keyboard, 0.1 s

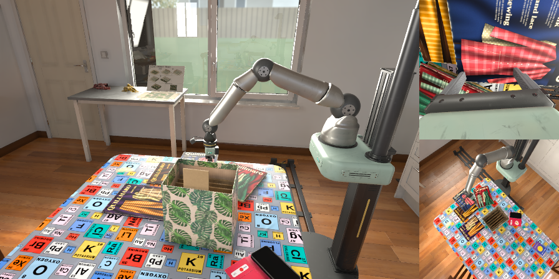R 3 665 1146, 0 100 -5, -3 5 100, 110. Base. Camera 691, 0 40 91, 100 0 0

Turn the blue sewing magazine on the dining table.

> d1 r13 s1 x1
